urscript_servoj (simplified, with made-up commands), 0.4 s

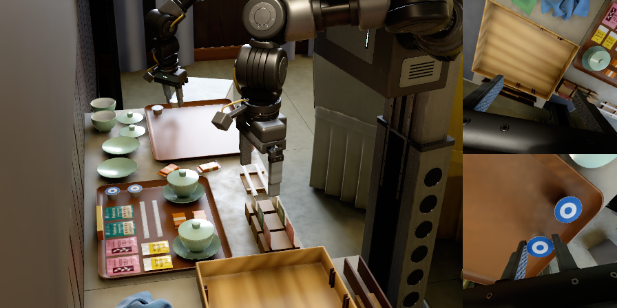R joints 84 63 -124 78 -61 3 74, 406 -602 53, -15 -9 -98, 54 -84 -1, 38. L joints 124 38 -131 88 -73 27 134, 564 386 346, 0 0 -100, 0 -100 0, 110. Torso joints 806. Base. Camera 1005 1289 949, -34 -80 -49, -92 39 0
right: servoj([1.4739, 1.1007, -2.1606, 1.3611, -1.0692, 0.0441, 1.2874])
right: rq_move(166)
left: servoj([2.1663, 0.6661, -2.2798, 1.5370, -1.2731, 0.4663, 2.3462])
left: rq_move(0)
set_torso([0.806])
set_base([0.000, 0.000, 0.0000])

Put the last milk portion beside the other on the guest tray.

right: servoj([1.3947, 1.0705, -2.1619, 1.2678, -1.0000, 0.0708, 1.2481])
right: rq_move(141)
left: servoj([2.1656, 0.6670, -2.2801, 1.5376, -1.2728, 0.4658, 2.3462])
